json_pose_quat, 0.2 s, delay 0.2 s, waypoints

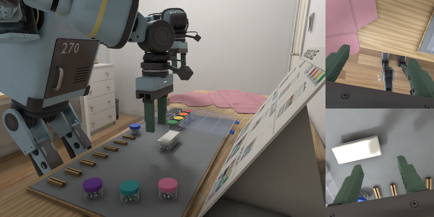R 525 -280 81, 0 1 -100, -14 -99 -1, 54. L 472 205 169, 6 -1 -100, -15 -99 0, 90. Base. Camera 698 -790 265, -28 92 -26, 96 29 0
{"right": {"position": [0.525, -0.280, 0.081], "rotation": [0.004, -0.997, 0.072, -0.001], "gripper": 0.054}, "left": {"position": [0.472, 0.205, 0.169], "rotation": [0.001, 0.997, -0.077, 0.029], "gripper": 0.090}, "base": [0.000, 0.000, 0.000]}

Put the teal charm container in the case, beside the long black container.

{"right": {"position": [0.530, -0.335, 0.081], "rotation": [0.000, -0.997, 0.079, -0.002]}}
